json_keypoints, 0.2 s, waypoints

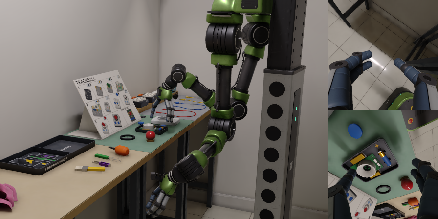R 454 47 875, 3 25 -97, -94 33 5, 113, tips 0 -65 147, 12 65 147, -12 65 148. L 211 553 659, 44 37 -82, 64 -77 0, 44, tips 0 31 145, 12 -30 147, -12 -30 146. Base. Camera -529 1839 1379, 46 -86 -22, -88 -48 2
{"right": {"points": [450.3, 16.8, 991.2, 517.0, 25.5, 871.5, 391.3, 68.9, 878.8], "thumb": [0.0, -65.5, 146.5], "index": [11.5, 64.8, 147.3], "middle": [-11.5, 64.9, 147.5]}, "left": {"points": [158.4, 508.7, 757.5, 231.5, 528.0, 658.9, 190.3, 577.1, 658.8], "thumb": [0.0, 31.1, 145.5], "index": [11.5, -30.3, 146.7], "middle": [-11.5, -30.0, 146.3]}, "base": [0.0, 0.0, 0.000]}

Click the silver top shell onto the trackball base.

{"right": {"points": [445.3, -16.0, 991.7, 505.1, 0.9, 874.2, 418.4, 71.9, 895.7], "thumb": [0.0, -56.6, 147.6], "index": [11.5, 57.6, 148.7], "middle": [-11.5, 58.2, 148.9]}, "left": {"points": [158.5, 508.6, 757.3, 231.6, 527.8, 658.7, 190.2, 577.2, 658.7], "thumb": [0.0, 30.7, 145.5], "index": [11.5, -30.4, 146.6], "middle": [-11.5, -30.1, 146.3]}, "base": [0.2, 0.1, 0.000]}
